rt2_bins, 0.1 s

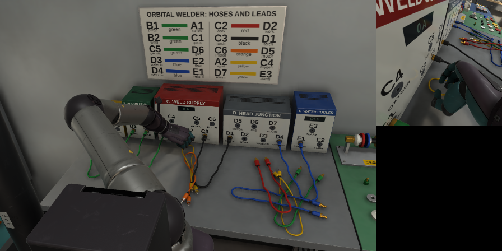R 696 95 34, 41 0 -91, 1 -100 0, 7, tips 18 31 107, 18 63 108, 7 44 75, -10 40 66, -22 39 59. Base. Camera -317 -161 761, 83 19 -53, 19 -98 -5

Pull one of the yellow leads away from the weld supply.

0 131 128 122 128 128 128 236 128 128 128 128 128 128 128 128 128 128 128 128 128 128 128 128 128 128
